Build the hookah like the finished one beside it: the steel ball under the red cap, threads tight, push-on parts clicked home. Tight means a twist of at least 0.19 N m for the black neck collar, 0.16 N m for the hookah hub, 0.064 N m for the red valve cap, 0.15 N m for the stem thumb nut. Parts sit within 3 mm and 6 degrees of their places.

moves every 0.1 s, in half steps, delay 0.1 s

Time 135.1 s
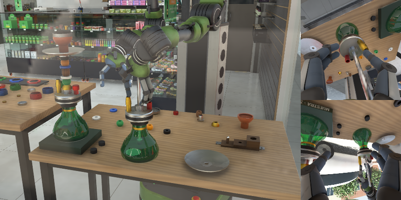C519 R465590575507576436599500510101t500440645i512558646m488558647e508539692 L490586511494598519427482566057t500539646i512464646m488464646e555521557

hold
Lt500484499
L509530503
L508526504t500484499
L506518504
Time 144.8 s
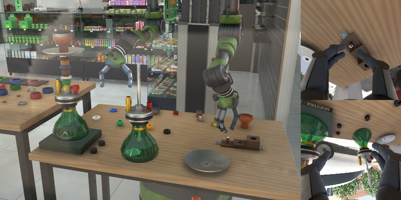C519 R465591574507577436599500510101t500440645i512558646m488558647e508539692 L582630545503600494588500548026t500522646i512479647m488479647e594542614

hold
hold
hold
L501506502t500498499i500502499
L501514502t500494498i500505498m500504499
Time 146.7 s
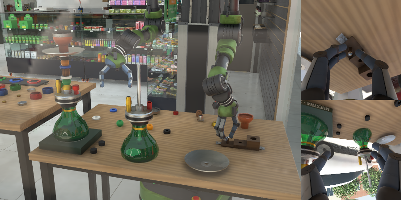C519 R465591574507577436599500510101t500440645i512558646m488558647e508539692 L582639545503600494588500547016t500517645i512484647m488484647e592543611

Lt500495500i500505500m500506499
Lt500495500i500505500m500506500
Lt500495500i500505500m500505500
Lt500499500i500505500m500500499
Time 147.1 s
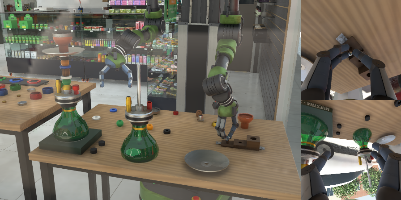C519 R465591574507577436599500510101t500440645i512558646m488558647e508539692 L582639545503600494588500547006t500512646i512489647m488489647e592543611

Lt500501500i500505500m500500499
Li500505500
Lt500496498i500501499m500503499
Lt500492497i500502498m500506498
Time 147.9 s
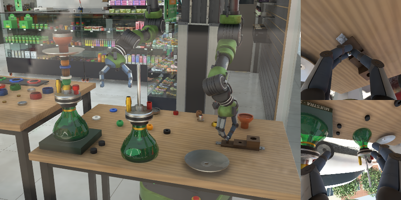C519 R465591574507577436599500510101t500440645i512558646m488558647e508539692 L582639545503600494588500547001t500510645i512495645m488488647e592543611

hold
L501494502
L498488501
L491472499500504500500
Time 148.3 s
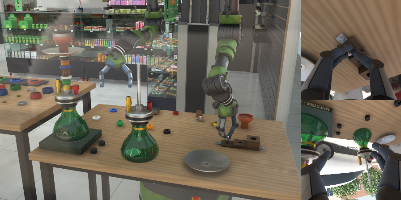C519 R465591574507577436599500510101t500440645i512558646m488558647e508539692 L582638545503600494588500547001t500510645i512495645m488488647e593543611

L480456496500512500500
L461438490500522500500
L440424484499534498500
L417418479500544500500
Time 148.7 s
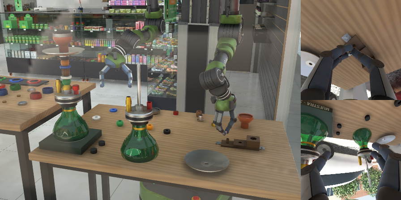C519 R465591574507577436599500510101t500440645i512558646m488558647e508539692 L574627543503600493594500534001t500510645i512495645m488488647e594543613

L401414476500552500500
L394414474500556500500
L392414473500558500500
L392414473500558500500
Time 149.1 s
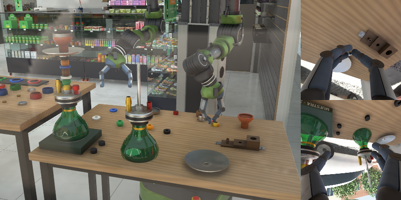C519 R465591574507577436599500510101t500440645i512558646m488558647e508539692 L556613538501600493600499502001t500510645i512495645m488488647e593543609

L391412471500558500500
L392412473500558500500
L392414473501560502500
L389420471501562502500
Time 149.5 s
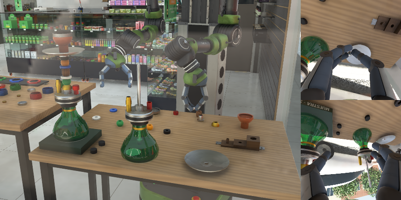C519 R465591574507577436599500510101t500440645i512558646m488558647e508539692 L540600534499600493596499472001t500510645i512495645m488488647e586543602

L387428470501564502500
L382440468500570500500m500508497
L380454468500574500500
L384468469498574501500
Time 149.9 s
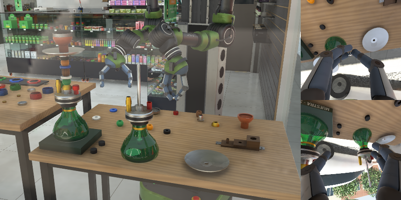C519 R465591574507577436599500510101t500440645i512558646m488558647e508539692 L517589528496600495574500432001t500510645i512495645m488489647e576541595

L396480471499568503500
L421488478499552503500
L449494485501536502500
L474496492501520502500
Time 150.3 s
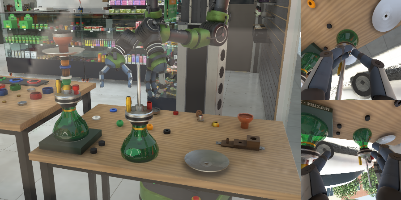C519 R465591574507577436599500510101t500440645i512558646m488558647e508539692 L505587524495600496552500415001t500510645i512495645m488489647e569539591

L489498497
L496498499498504501500
L498498501498502501500
hold
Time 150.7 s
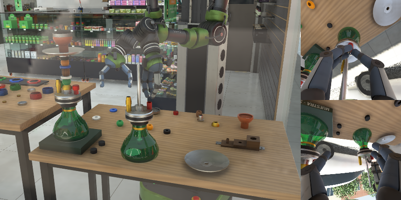C519 R465591574507576436599500510101t500440645i512558646m488558647e508539692 L503587524494600496548500412001t500510645i512495645m488489647e568539591

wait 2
L503504501
L501510502
L501518502502500499500
L501520502
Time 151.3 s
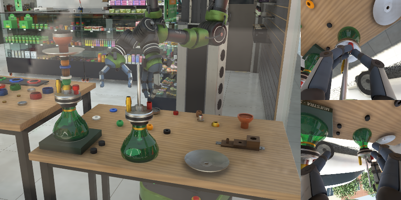C519 R465591574507576436599500510101t500440645i512558646m488558647e508539692 L503588524494600496548500412001t500510645i512495645m488489647e568539591

L500518500
L502512499
hold
hold
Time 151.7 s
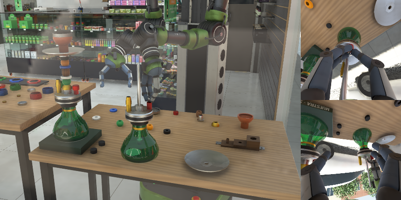C519 R465591574507577436599500510101t500440645i512558646m488558647e508539692 L502591524494600497548500412001t500510645i512495645m488489647e568539590

hold
Lt500498500m500506498
L501498502t500499500m500502499
L503492501t500501500i500499500m500499500
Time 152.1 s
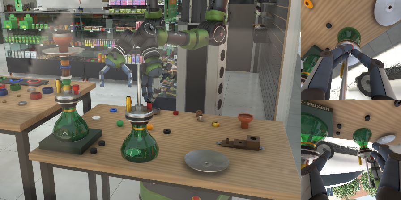C519 R465591574507576436599500510101t500440645i512558646m488558647e508539692 L503591524494600497548500412002t500511645i512495645m488489647e568539590

L505484503t500502499i500497500m500498500
L513468508t500503499i500496500m500497500
L527456516t500504500i500495500m500496500
L543452528500496500500t500512500i500485501m500489499
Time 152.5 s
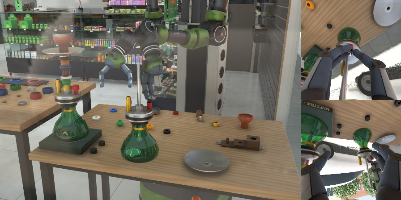C519 R465591574507576436599500510101t500440645i512558646m488558647e508539692 L505586525494600497548500412010t500515645i512491645m488485647e569539591

L556460536500490500500t500519501i500477502m500482500
L565484544500480500500t500520501i500476502m500481500
L564512548502472499500t500514500
L561538549502462499500i500491500
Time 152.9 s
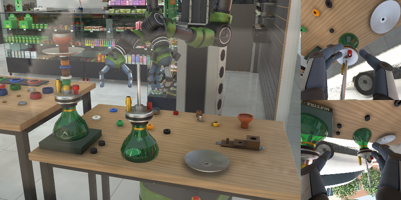C519 R465591574507576436599500510101t500440645i512558646m488558647e508539692 L514583531494600496556500417049t500534646i512468647m488467647e577541597

L554554549502456499500
L551564551502452499500
L551566551502452499500
L550566549502452499500
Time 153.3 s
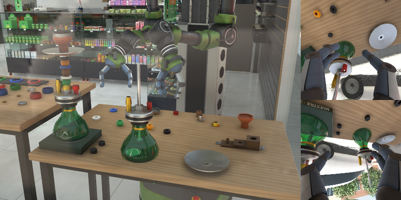C519 R465591574507577436599500510101t500440645i512558646m488558647e508539692 L524594541495600496578501438055t500537645i512465647m488465647e584542602

L550566549502452499500
L551568551502452499500
L551568551502452499500
L551570553502448499500
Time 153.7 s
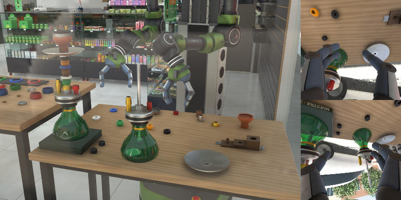C519 R465591574507577436599500510101t500440645i512558646m488558647e508539692 L531605548497600496591501459055t500537645i512465647m488465647e589543605

L552574556503444501500
L556582561504436501500
L556588568504430501500
L552590575504424499500
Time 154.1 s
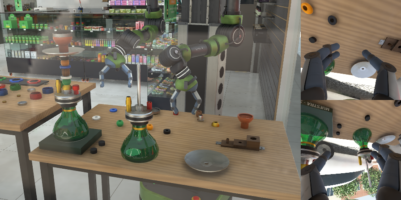C519 R465591574507577436599500510101t500440645i512558646m488558647e508539692 L540618558497600497600502494055t500537645i512465647m488465647e593543608

L545584584502420499500
L529568594497416499500
L511550604495414497500
L490528615492414496500
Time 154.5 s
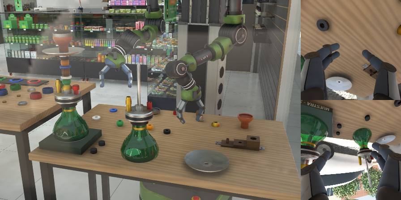C519 R465591574507577436599500510101t500440645i512558646m488558647e508539692 L546632575501600494589502546055t500537645i512465647m488465647e598542611

L476514624493412492500
L467504629492412490500
L463502628494412489500
L463500630496412489500
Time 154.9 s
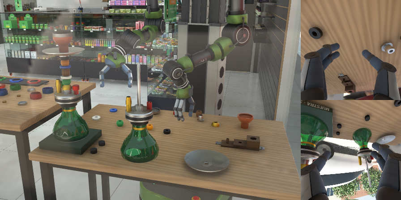C519 R465591574507577436599500510101t500440645i512558646m488558647e508539692 L541633594509599491560502580055t500537645i512465647m488465647e600542610

L463500628498414488500
L466498619500420487500
L470498605501428489500
L476498580502444493500
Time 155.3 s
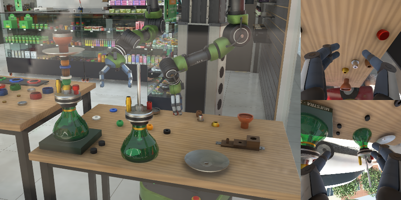C519 R465591574507576436599500510101t500440645i512558646m488558647e508539692 L536633616521598497512500599055t500537645i512465647m488465647e600542607

L481500557503462495500
L487500532502480499500
hold
hold
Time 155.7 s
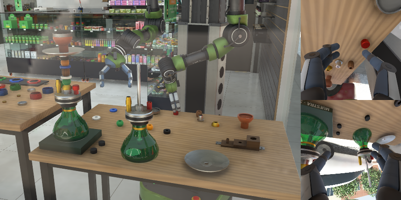C519 R465591574507576436599500510101t500440645i512558646m488558647e508539692 L534634622523597501499500600055t500537645i512465647m488465647e599542607

hold
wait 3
L499500498
hold
L499500498
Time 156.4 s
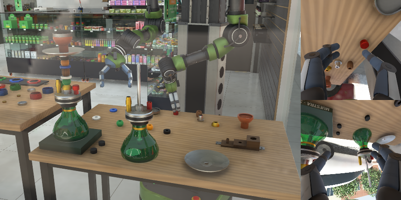C519 R465591574507576436599500510101t500440645i512558646m488558647e508539692 L534634621522597501499499600055t500537645i512465647m488465647e599542607

hold
hold
hold
B499498504
B496494517
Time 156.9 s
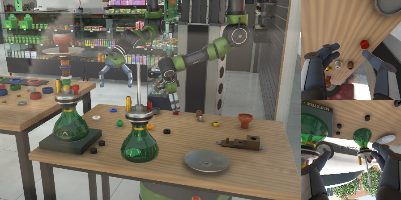C519 R465591574507577436599500510101t500440645i512558646m488558647e508539692 L534634621522597501499499600055t500537645i512465647m488465647e599542607

B492487535
B488481551
B486477560
B486475563
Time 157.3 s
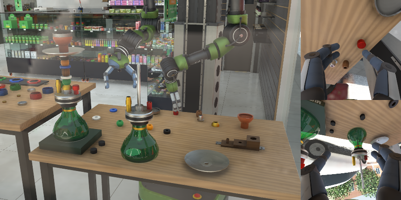C519 R474591570516577438597500524101t500440645i512558646m488558647e499539693 L535634626522597504485499599055t500537645i512465647m488465647e602542621

B487476560
B489481551
B492487536
B496493518
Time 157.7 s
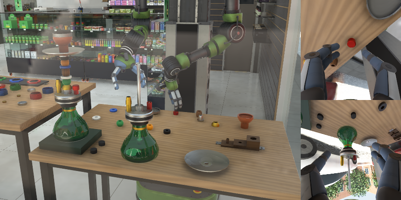C519 R482591568525576440592500538101t500440645i512558646m488558647e489539693 L534634633521597507471500596055t500537645i512465647m488465647e601542637

hold
hold
hold
hold
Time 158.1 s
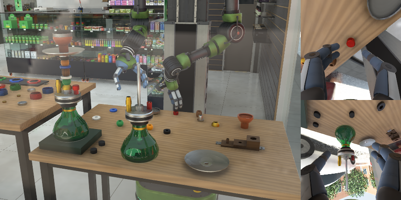C519 R483591567525577441592500539101t500440645i512558646m488558647e489539692 L534634632521597507470499595055t500537645i512465647m488465647e601542638

hold
L500506502t500499500i500502500m500502500
L502516502t500495500i500505500m500505500
L502530502
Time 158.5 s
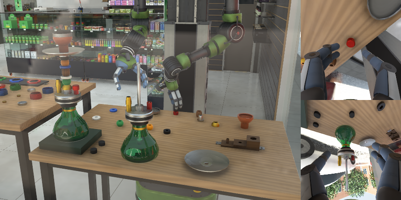C519 R483591567525576441592500539101t500440645i512558646m488558647e489539693 L534635632521597507470499595050t500535645i512467647m488467647e601542638

L504540504498500500500t500495500i500505500m500505500
L504542504t500495500i500505500m500506500
L502536504t500495500i500505500m500506500
L500524502t500495500i500505500m500506500
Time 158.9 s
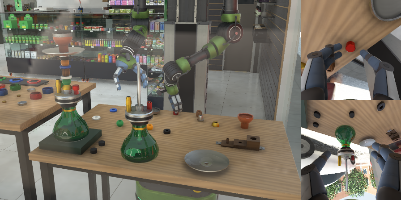C519 R483591567525577441592500539101t500440645i512558646m488558647e489539693 L535642633521597507470500595038t500529645i512473647m488473647e598543637

L500514502t500495500i500505500m500506500
Lt500495500i500505500m500506500
L500502500500500500500t500495500i500505500m500506500
Lt500495500i500505500m500506500
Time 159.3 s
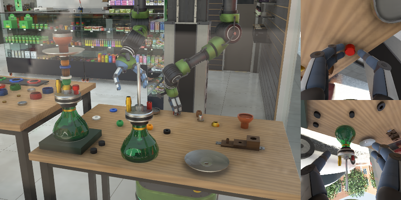C519 R483591567525576441592500539101t500440645i512558646m488558647e489539693 L535643633521597507470500595028t500524645i512478647m488479647e597543636

Lt500495500i500505500m500506500
Lt500495500i500505500m500506500
Lt500498500i500505500m500503500
Lt500499500i500501500m500502499
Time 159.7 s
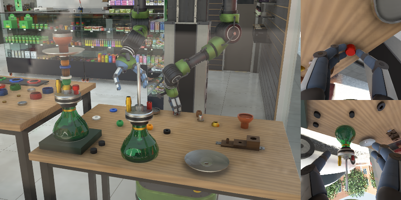C519 R483591567525576441592500539101t500440645i512558646m488558647e489539693 L535643633521597507470500595020t500520646i512482647m488483648e597543636

Lt500494498i500504498m500505498
R502504496498500500500 L502498502t500489496i500507497m500509497
R504510488494502498500 L502494502t500486494i500510496m500511496
R505526470488506496500 L504484496500504500500t500487495
R509544450482510492500 L508474486500510500500m500511496
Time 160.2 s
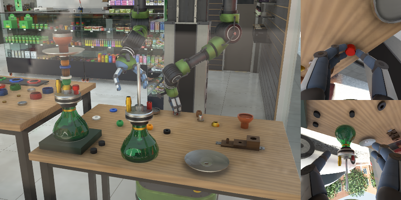C519 R483592566525575439592500539101t500440645i512558646m488558647e488540691 L535643633521597507470500595018t500518645i512483646m488484647e597543636

R513562428474514491500 L517466466498524498500
R514578410466516489500 L529462441496540498500
R518584404464516489500 L538464417496556498500
R518582408464514489500 L548468397496570498500
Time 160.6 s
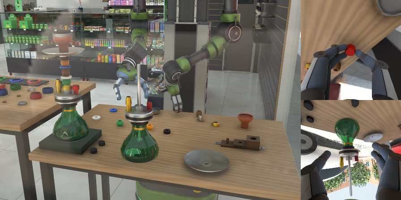C519 R484602553523563426595501531101t500440645i512558646m488558647e487542679 L538637626522597502485501599018t500518645i512483646m488484647e598543637

R518566424470512491500 L554474385494580498500
R515548444476508492500 L558478379492586498500
R511528466484506494500 L557480377492588498500
R506512484 L557482375492588500500
